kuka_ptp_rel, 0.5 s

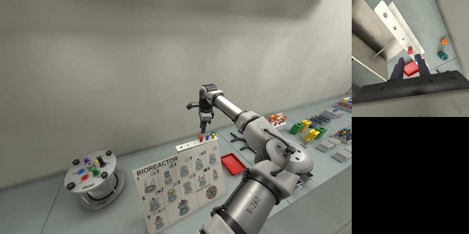R joints 80 101 -85 82 -79 97 -65, 692 -353 268, -1 0 -100, 93 -37 -1, 32. Torso joints 690. Base. Camera 253 -31 700, 78 -28 -56, -34 -94 0

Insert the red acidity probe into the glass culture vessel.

PTP_REL {A1 0.41, A2 -1.03, A3 -0.69, A4 0.82, A5 -0.82, A6 -1.28, A7 0.15}
